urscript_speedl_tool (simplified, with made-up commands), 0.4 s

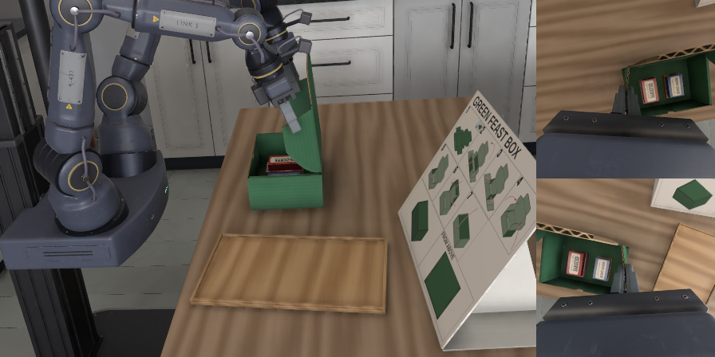R 12 501 1241, 33 94 6, 22 -2 -97, 2. L 27 502 1490, 33 94 -10, -34 2 -94, 2. Base. Camera 699, -4 45 89, 100 8 0

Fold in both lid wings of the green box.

right: speedl(in_tool([-0.044, -0.046, 0.009, -0.27, 0.38, 0.74]), a=5)
right: rq_move(255)
left: speedl(in_tool([-0.046, 0.044, 0.008, 0.25, 0.39, -0.73]), a=5)
left: rq_move(254)
set_base([0.000, 0.000, 0.000])
